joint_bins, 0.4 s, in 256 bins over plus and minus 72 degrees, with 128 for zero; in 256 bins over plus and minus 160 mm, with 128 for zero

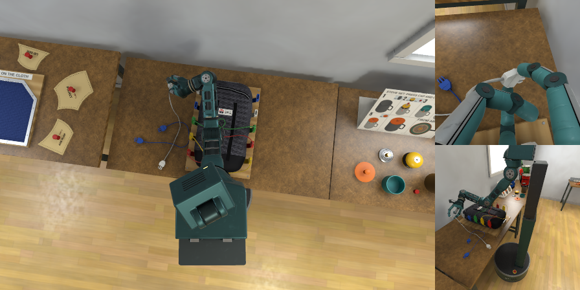R joints -3 32 75 73 -108 58, 560 221 199, 27 66 -70, 74 -61 -29, 36, tips 0 30 106, 22 12 156, -21 12 156. Torso joints 736. Base. Camera 104 -27 1524, 12 1 -99, 0 -100 -1

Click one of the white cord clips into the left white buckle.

146 133 123 148 137 180 36 128 128 128 128 128 128 128 128 128 128 128 128 128
